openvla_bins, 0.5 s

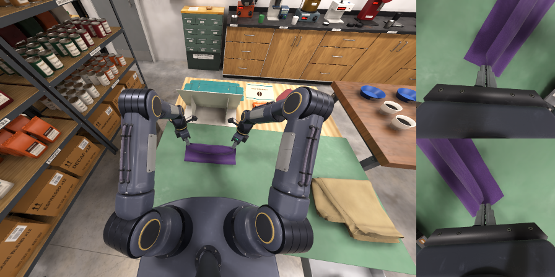R 158 47 844, -22 68 70, 56 -50 66, 2. L -125 28 856, 18 72 68, 39 58 -72, 2. Base. Head 0 55. Camera 1589, 0 -57 -82

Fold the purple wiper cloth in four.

128 130 158 116 143 134 9 128 131 158 119 113 125 0 128 128 128 128 128
